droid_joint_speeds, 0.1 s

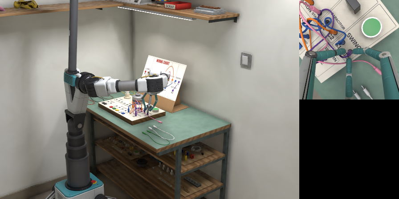R joints 110 57 -110 105 -74 71 -66, 500 -160 892, 0 25 -97, 34 -91 -24, 20, tips 0 -16 200, 14 9 200, -14 8 200. Torso joints 281. Base. Camera -1109 -2290 1935, 57 75 -34, 79 -61 0

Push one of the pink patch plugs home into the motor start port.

[0.16, -0.02, 0.11, 0.00, 0.11, 0.22, 0.20, 0.89, 0.000, 0.000, 0.000, 0.000, 0.000, 0.000, 0.000, 0.000, 0.000, 0.000, 0.000, 0.000, 0.00]
